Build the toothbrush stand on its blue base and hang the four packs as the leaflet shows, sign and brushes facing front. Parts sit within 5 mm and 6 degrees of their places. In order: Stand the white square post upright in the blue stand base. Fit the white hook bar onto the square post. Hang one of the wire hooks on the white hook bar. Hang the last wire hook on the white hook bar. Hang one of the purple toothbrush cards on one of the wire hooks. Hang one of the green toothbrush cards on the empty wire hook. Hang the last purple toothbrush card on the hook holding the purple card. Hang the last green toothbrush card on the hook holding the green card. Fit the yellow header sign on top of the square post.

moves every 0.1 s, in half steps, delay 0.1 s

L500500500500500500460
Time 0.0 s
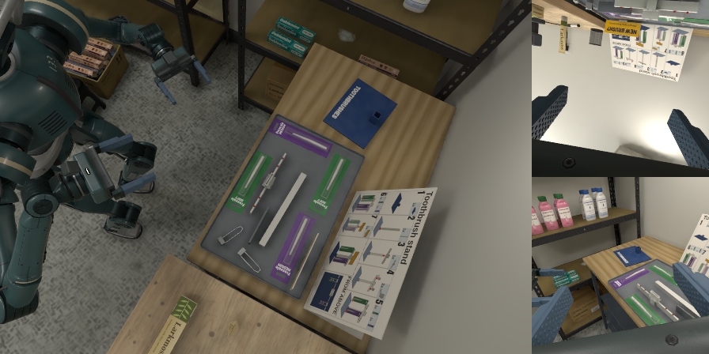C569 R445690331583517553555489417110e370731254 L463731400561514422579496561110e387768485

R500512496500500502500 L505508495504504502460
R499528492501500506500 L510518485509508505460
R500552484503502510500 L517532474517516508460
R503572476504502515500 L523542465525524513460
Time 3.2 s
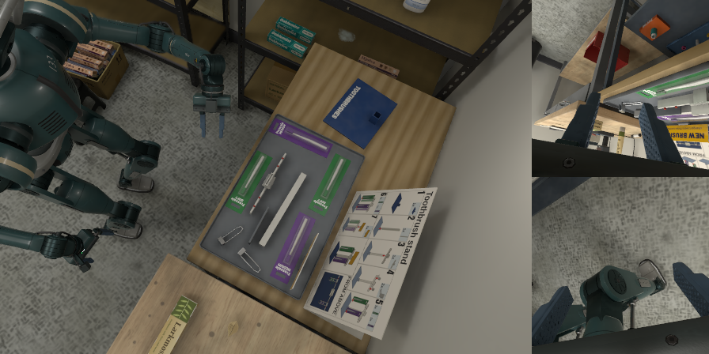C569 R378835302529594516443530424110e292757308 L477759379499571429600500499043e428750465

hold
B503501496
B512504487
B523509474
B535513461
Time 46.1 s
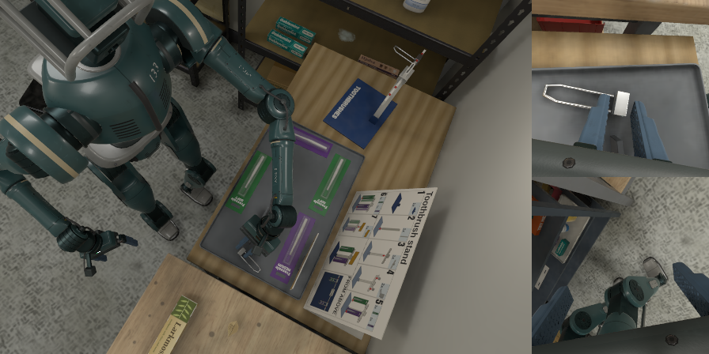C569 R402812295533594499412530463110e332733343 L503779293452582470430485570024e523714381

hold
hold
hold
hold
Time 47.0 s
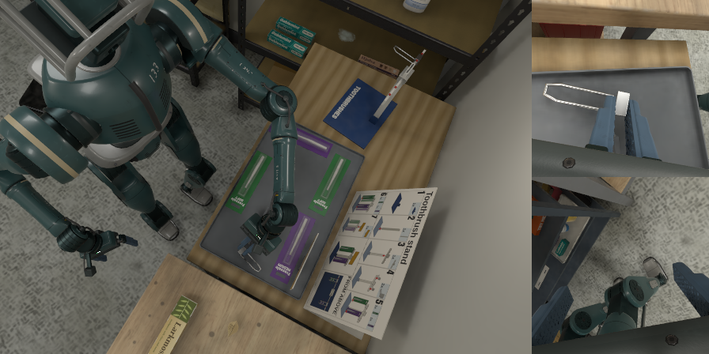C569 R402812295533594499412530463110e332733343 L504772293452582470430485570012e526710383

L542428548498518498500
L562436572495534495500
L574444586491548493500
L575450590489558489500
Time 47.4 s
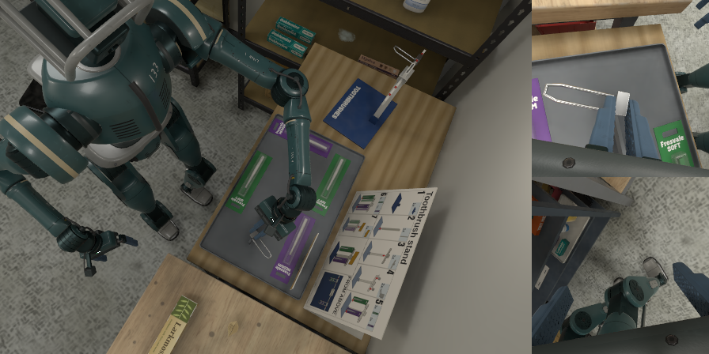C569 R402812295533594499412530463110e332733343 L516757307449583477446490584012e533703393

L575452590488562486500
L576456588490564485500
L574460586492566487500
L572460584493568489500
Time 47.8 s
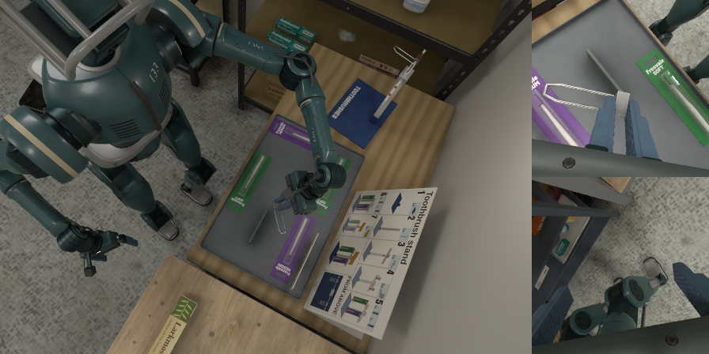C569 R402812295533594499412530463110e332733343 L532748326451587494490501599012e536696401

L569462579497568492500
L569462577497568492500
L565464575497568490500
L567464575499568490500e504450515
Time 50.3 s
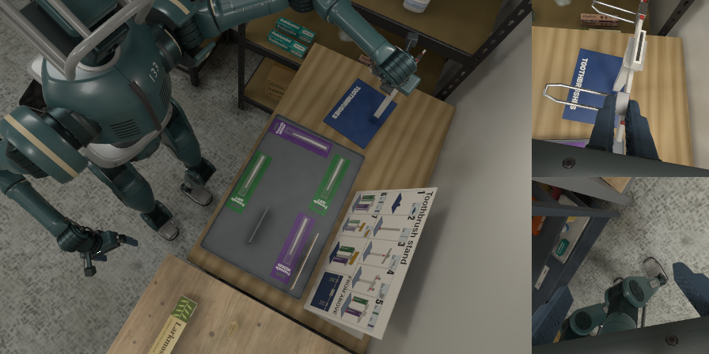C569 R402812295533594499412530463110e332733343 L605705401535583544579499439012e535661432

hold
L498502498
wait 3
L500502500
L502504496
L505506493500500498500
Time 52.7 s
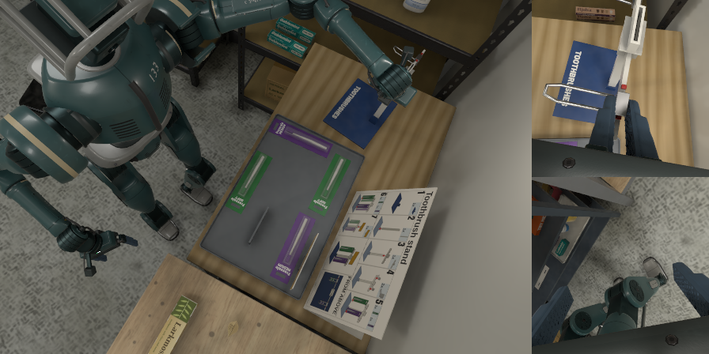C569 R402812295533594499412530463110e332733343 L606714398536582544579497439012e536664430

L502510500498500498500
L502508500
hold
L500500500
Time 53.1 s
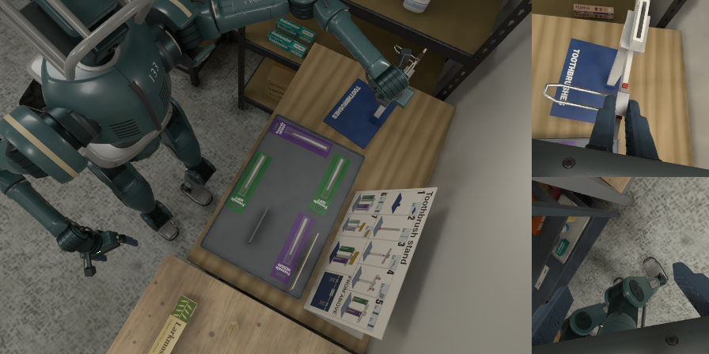C569 R402812295533594499412530463110e332733343 L606716397538582543579495439012e536665430

L500500502
hold
hold
hold
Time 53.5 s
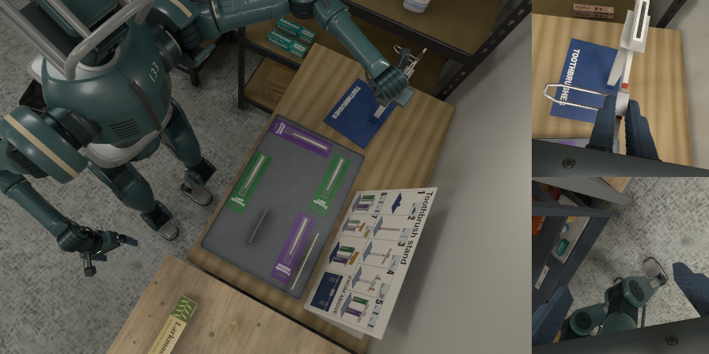C569 R402812295533594499412530463110e332733343 L606716398538582543579495439012e536665430

hold
L502502502
L503502504
L505504507
L505504507
L503506506
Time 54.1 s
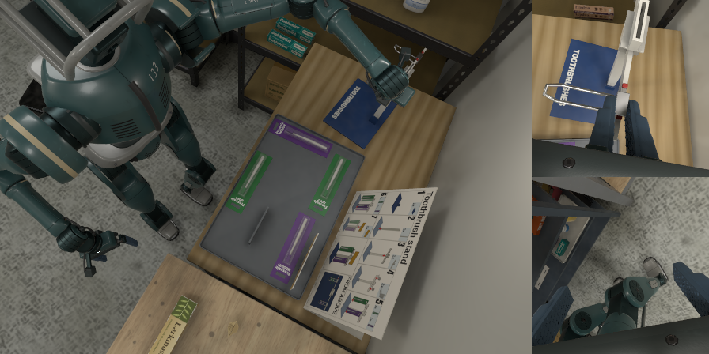C569 R402812295533594499412530463110e332733343 L607715398537582543579495439012e536665431

L503508504
L502508500
L499500496
hold
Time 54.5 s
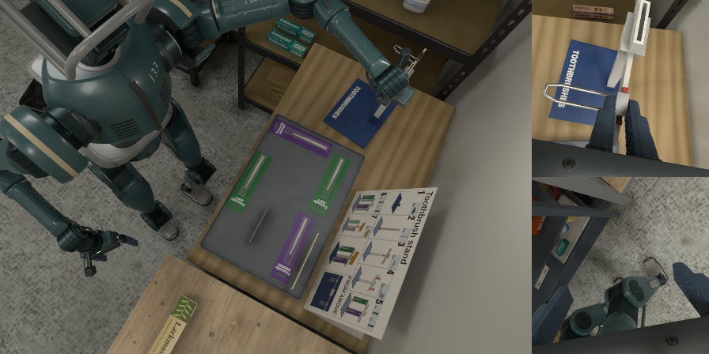C569 R402812295533594499412530463110e332733343 L607716398538582543579495439012e536665431

hold
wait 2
L500500500500500500514
hold
hold
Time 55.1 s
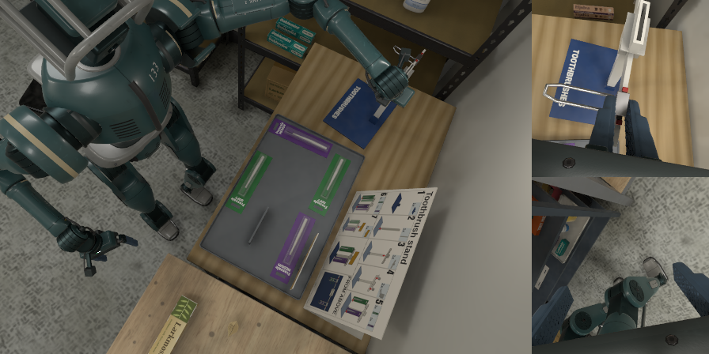C569 R402812295533594499412530463110e332733343 L607716398538582543579495439016e536665431

hold
L498498498
L495484493
L490466487498500500500
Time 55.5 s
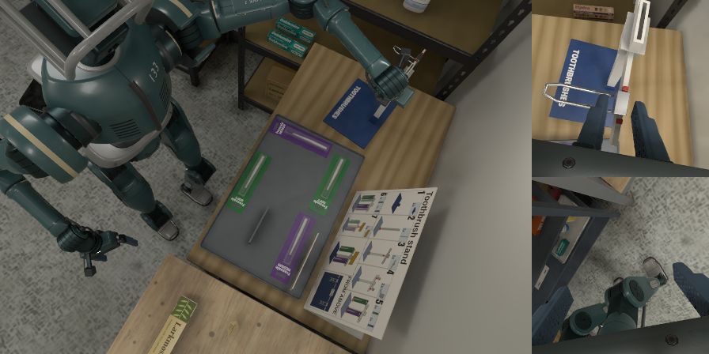C569 R402812295533594499412530463110e332733343 L607716398537582543579496439026e536665430

L481452477494502501500
L474450465485504506523
L467474441468510516500
L461506423451516524500
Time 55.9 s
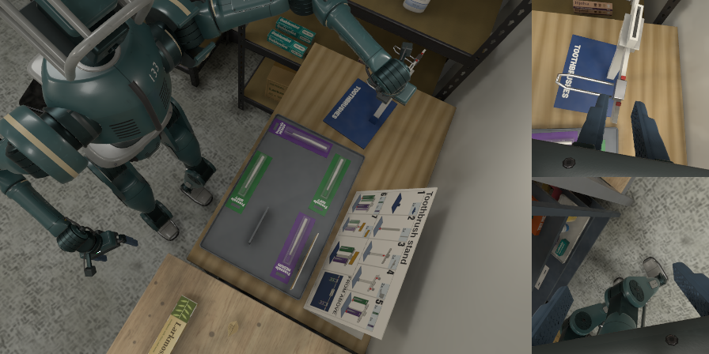C569 R402812295533594499412530463110e332733343 L602706392536587535578493438033e535662431

L460528418442518527500
L460536420438520527500
L461536425438520527500
L461536429438520527500
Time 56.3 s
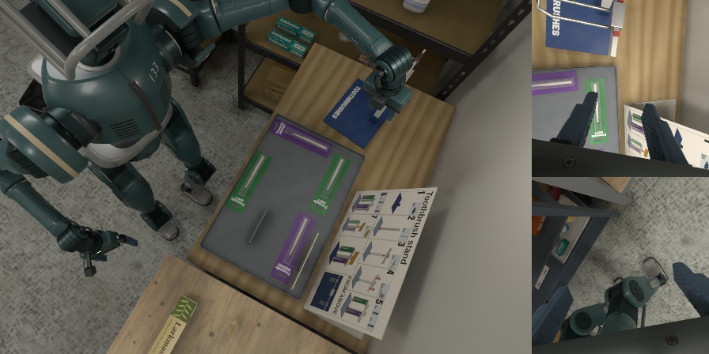C569 R402812295533594499412530463110e332733343 L594712375520598491572480433049e535668438

L458536430437516524500
L460538433437508522500
L462538437437492522500e491548543
L463540441439480523500e484544548
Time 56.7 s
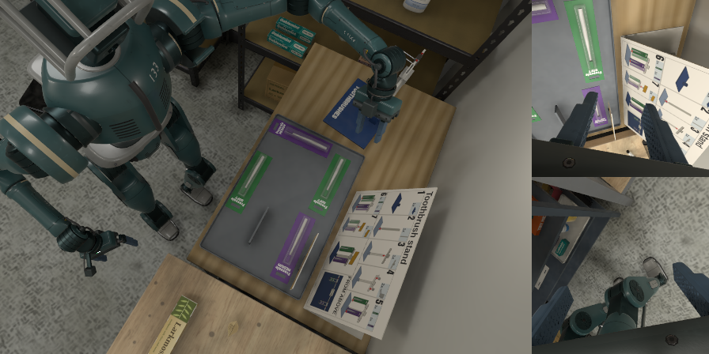C569 R402812295533594499412530463110e332732343 L585720360501585448571463440049e534679446

L463542445439474523500
L462542451441474523500
L465542461443474521500
L466544470445474521500
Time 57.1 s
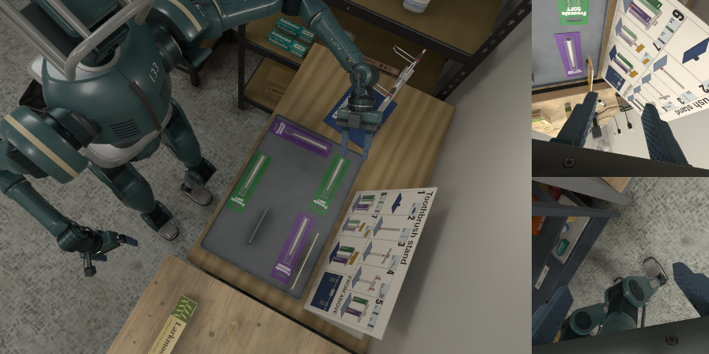C569 R402812295533594499412530463110e332733343 L577728348502555417586456473049e531689455

L472544482457472519500
L477542493472468517500
L478538497480468516500
L479538503484468516500
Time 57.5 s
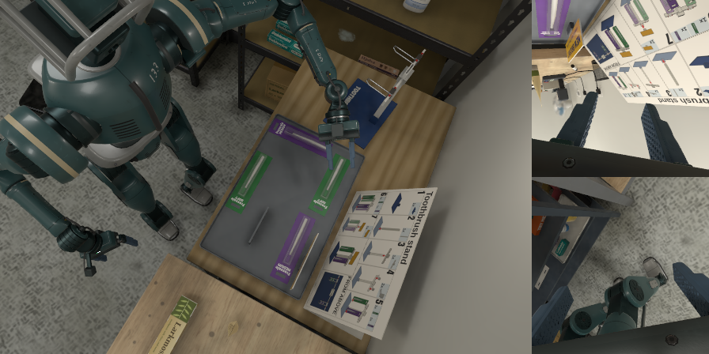C569 R402812295533594499412530463110e332733343 L571737345516531406593465504049e526699460

L483536510486470514500
L484532516488472515500
L486532518488474515500
L487532523488472513500
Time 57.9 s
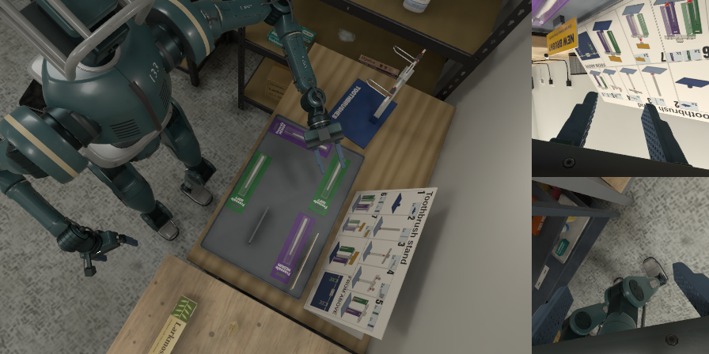C569 R402812295533594499412530463110e332733343 L567744348533525409593476528049e519712464

L488534535488468517500
L488536545486464518500
L489538555489460521500e433552524
L487546575502452529500
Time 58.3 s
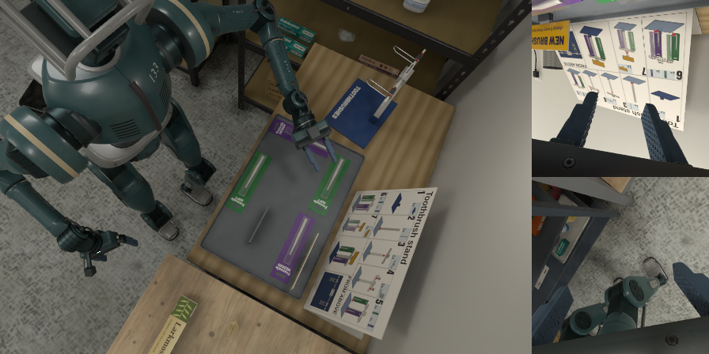C569 R402812295533594499412530463110e332733343 L564751355552522417586491551049e505725469

L487548591516450534500
L489548603524450537500
L491548606526452537500
L492542596524460533500
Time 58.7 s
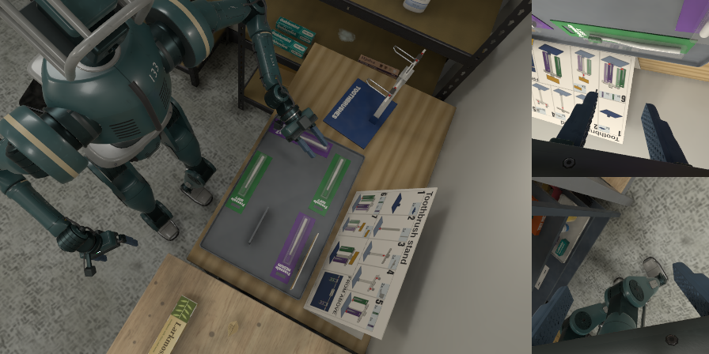C569 R402812295533594499412530463110e332733343 L562761375569545444562502578049e504715476

L494536580519468527500
L497532554514478518500
L498528530509488511500
L501516512503494504500
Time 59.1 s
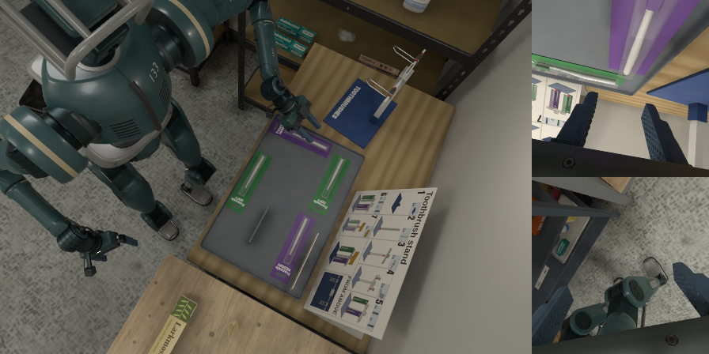C569 R402812295533594499412530463110e332733343 L561768390570563465544500590049e506709478

hold
hold
hold
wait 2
L502500498
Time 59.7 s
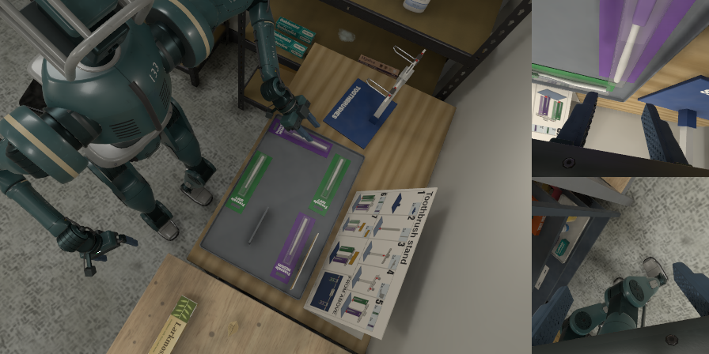C569 R402812295533594499412530463110e332733343 L561770391570564467543500590049e506710478

hold
hold
hold
L500512496500500500497
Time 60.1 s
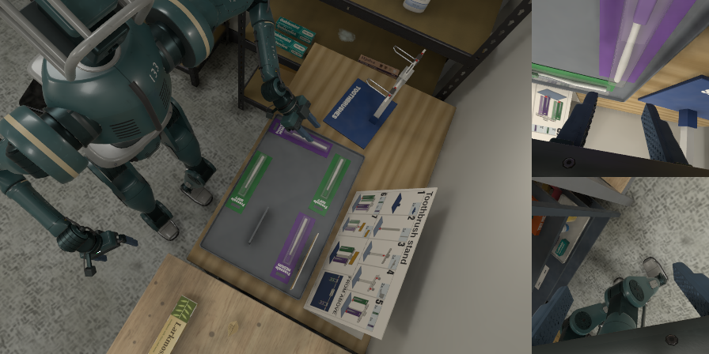C569 R402812295533594499412530463110e332733343 L561770391570564467543500590049e506710478

L501526494
L501544492502500500497
L501552494e480550485
L500544496500500500497e483538490
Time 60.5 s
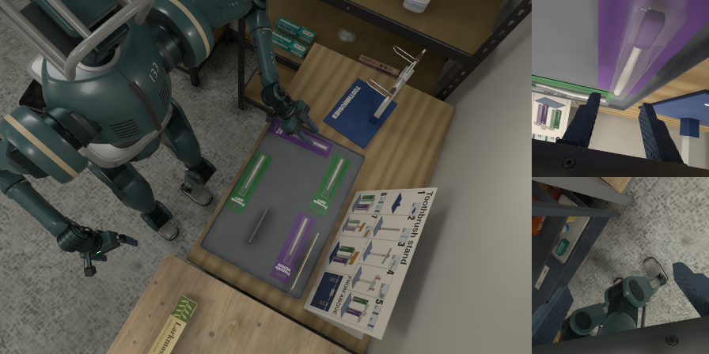C569 R402812295533594499412530463110e332733343 L561778389569564468543499590043e503719475

L500526500e491520495
L500510500e496508498
L500504500e498502500
hold
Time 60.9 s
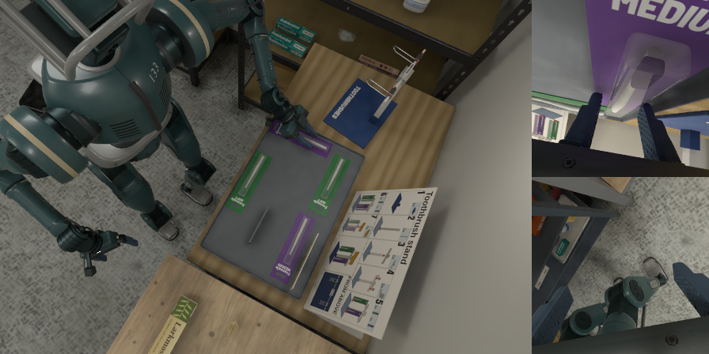C569 R402812295533594499412530463110e332733343 L561781389570564467543500590040e502721475

L500500500500500500497
hold
L500498500500500500497
hold
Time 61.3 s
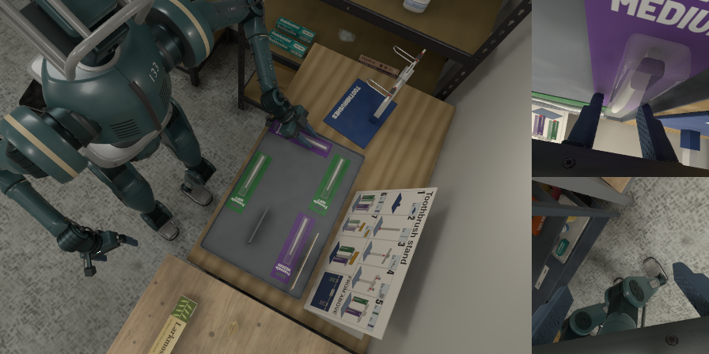C569 R402812295533594499412530463110e332733343 L561781389570564467543500590034e502721475

L500500500500500500497
hold
L500500500500500500497
hold
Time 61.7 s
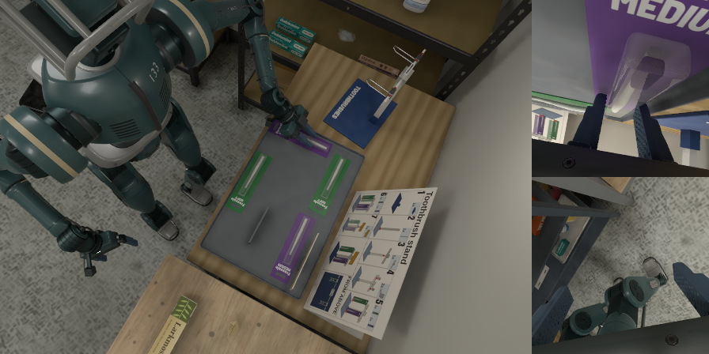C569 R402812295533594499412530463110e332733343 L561781389570564467543500590028e502721475

L500500500500500502497
hold
L500500500500500500497
hold
hold
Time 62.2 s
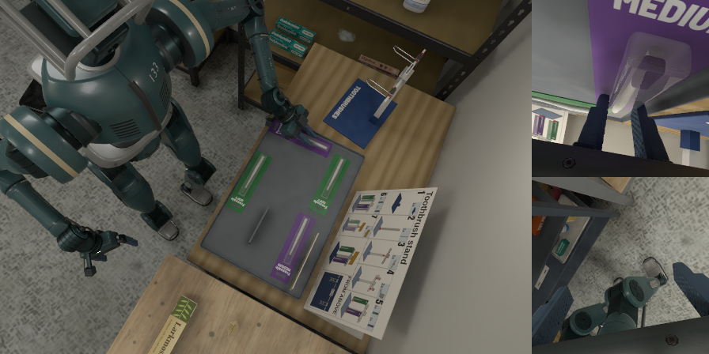C569 R402812295533594499412530463110e332733343 L561781389569564468543500590025e502721475

hold
L500482500
L500464502
L501454504494492503500
L503454506483480508500
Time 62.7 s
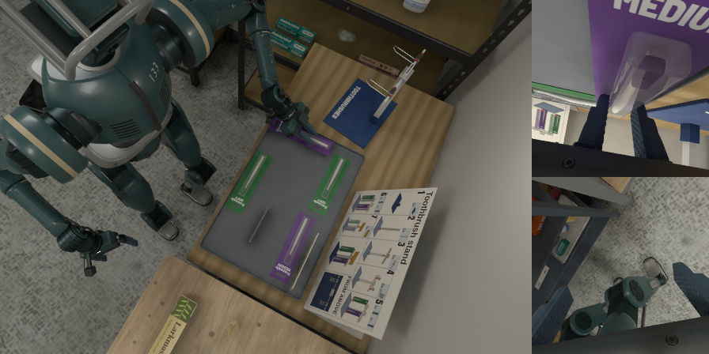C569 R402812295533594499412530463110e332733343 L561775390569564468541502591025e504716476

L508462515472466515500
L513472524464458518500e485500510
L515480526461452519500e479512509
L513482526459450519500e477516505
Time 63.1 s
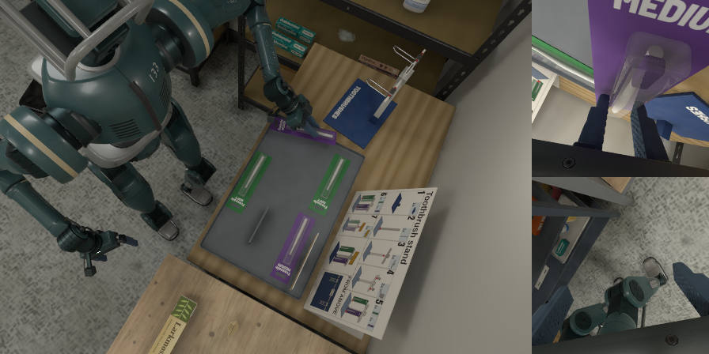C569 R402812295533594499412530463110e332733343 L564768394570566472511528595025e501716478

L513482524459452519500e475520503
L513484526459452519500
L513486526461454519500
L513486524459454521500
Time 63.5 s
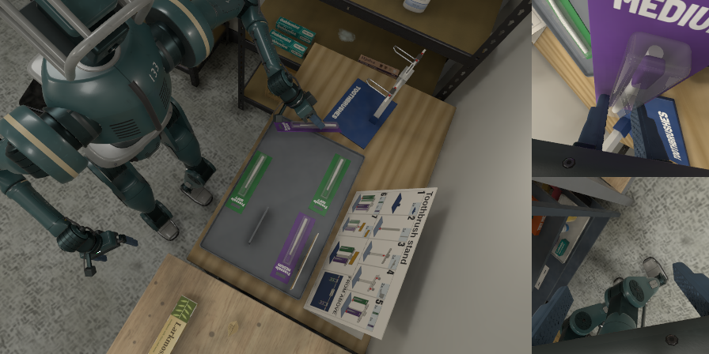C569 R402812295533594499412530463110e332733343 L567765399569568477473554580025e496720479

L513488522459454521500
L513488522459454519500
L513488522459454519500
L513488522457454521500
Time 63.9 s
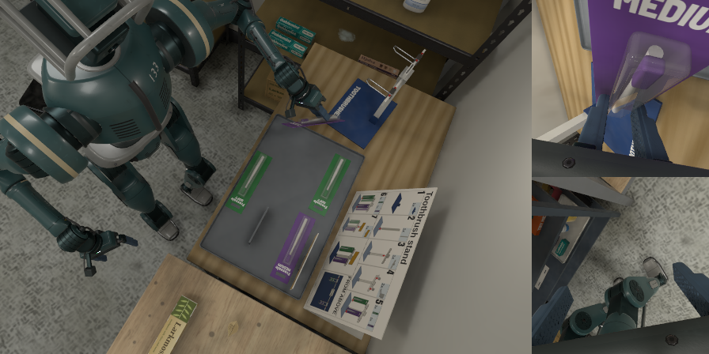C569 R402812295533594499412530463110e332733343 L569762404566572479441567545025e491727477

L513488522459456521500
L513488522459456523500
L514486520457456523500e485538474
L514488520457456523500
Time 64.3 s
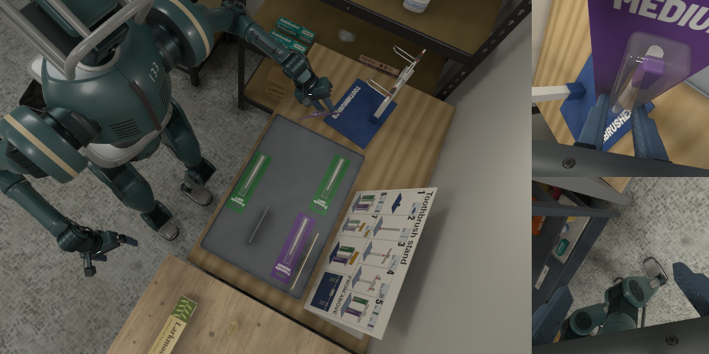C569 R402812295533594499412530463110e332733343 L572760408561576477422563501025e487734473

L514488520459456523500
L516488520459456523500
L516486520457456523500
L518486520457458525500
